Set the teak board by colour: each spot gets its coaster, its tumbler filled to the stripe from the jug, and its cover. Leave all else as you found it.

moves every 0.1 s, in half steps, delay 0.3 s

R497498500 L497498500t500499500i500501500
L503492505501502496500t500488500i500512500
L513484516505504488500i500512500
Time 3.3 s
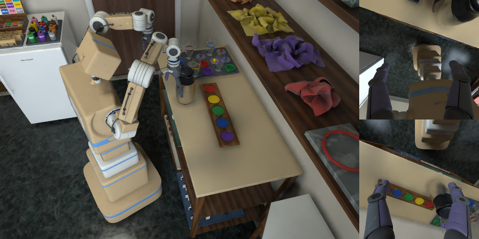C551 R493726491499600500448500585126t500426646i500574647e459664443 L458724559500600500552500415126t500575646i500426647e400669547

L528490532508506478500t500490500i500511500
L542506546511506472500t500493500i500511500
L551522557513508469500t500494500i500511500
L554530560513508466500t500495500i500509500
L557534557514510465500t500494500i500504500
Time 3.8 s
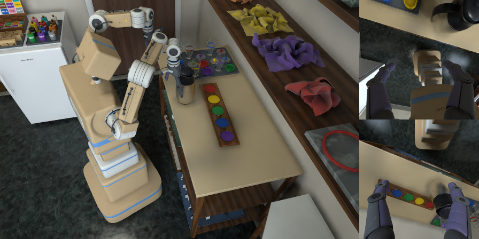C551 R493726490499600500448499585126t500426646i500574647e459665443 L463723563510599504549498413105t500561646i500440647e399668550

L555534555514508465500t500497500i500500499
L557536557516508466500t500496501i500513500
L555534555516508466500t500498500i500501500
L555532555517508467500i500501500e497526550
L554528554517508467500t500498499i500495500e499528544
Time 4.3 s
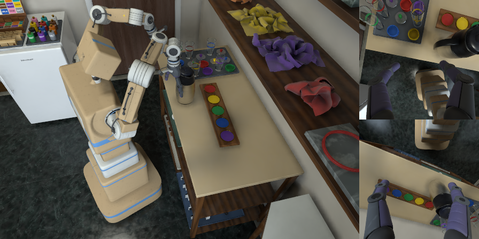C551 R492726491499600500448499585126t500426646i500574647e459665443 L478731579538591514542496409087t500553647i500449647e396672572

L546520548513506472500e503526537
L536512538511506478500
L523504522509504487500
hold
L500498500
